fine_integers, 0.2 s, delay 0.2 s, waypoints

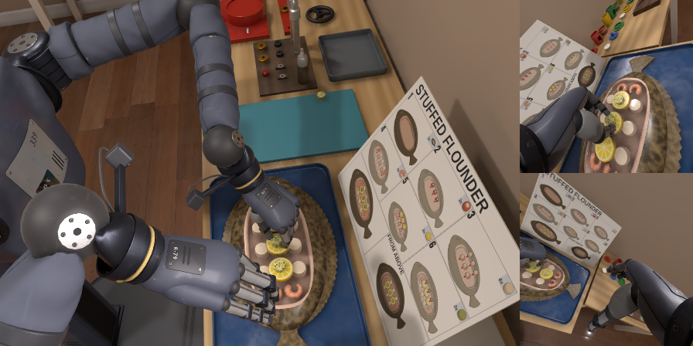R 458 -259 310, 0 0 -100, 100 0 0, 96, tips 15 -12 123, 21 106 124, 4 106 125, -13 107 122, -28 104 102. L 512 -53 71, 0 0 -100, -79 62 0, 9, tips 16 -30 124, 16 -62 125, 7 -45 63, -10 -43 56, -22 -42 51. Base. Camera 565 -485 824, -9 62 -78, 99 0 -11
45835,-25947,31002,-22212,-22207,1,9600,1495,-1202,12307,2111,10564,12424,395,10633,12532,-1254,10668,12163,-2815,10436,10223,51181,-5276,7073,-13729,28235,-34,861,1562,-2976,12425,1570,-6158,12541,691,-4517,6313,-987,-4302,5578,-2181,-4180,5072,0,0,0

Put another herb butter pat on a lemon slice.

45802,-25923,31016,-22214,-22209,0,9600,1492,-1200,12307,2112,10562,12425,393,10631,12533,-1256,10665,12164,-2816,10434,10224,51195,-5287,6658,-13754,28272,48,0,1648,-3785,12223,1636,-5359,12338,689,-4524,6312,-999,-4326,5566,-2077,-4000,5214,6,2,-7
